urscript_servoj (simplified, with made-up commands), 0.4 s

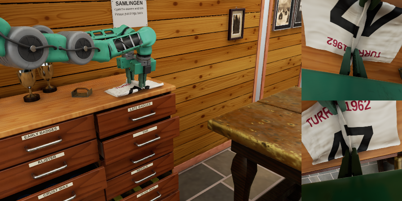R joints -16 55 13 25 158 107 78, 657 4 967, 3 23 -97, 99 -12 0, 4. L joints -10 55 18 18 147 112 59, 665 103 965, -1 -7 -100, -100 7 0, 8. Torso joints 349. Base. Camera -17 -904 1309, 59 73 -34, 77 -64 -5
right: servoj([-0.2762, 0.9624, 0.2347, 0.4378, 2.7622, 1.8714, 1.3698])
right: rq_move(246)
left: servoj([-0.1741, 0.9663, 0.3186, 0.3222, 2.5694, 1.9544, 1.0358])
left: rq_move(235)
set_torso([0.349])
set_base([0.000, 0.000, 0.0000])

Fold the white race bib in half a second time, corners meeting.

right: servoj([-0.2759, 0.9553, 0.2451, 0.4422, 2.7565, 1.8835, 1.3652])
right: rq_move(241)
left: servoj([-0.1751, 0.9620, 0.3269, 0.3238, 2.5648, 1.9632, 1.0328])
left: rq_move(245)
set_base([0.000, 0.000, 0.0002])
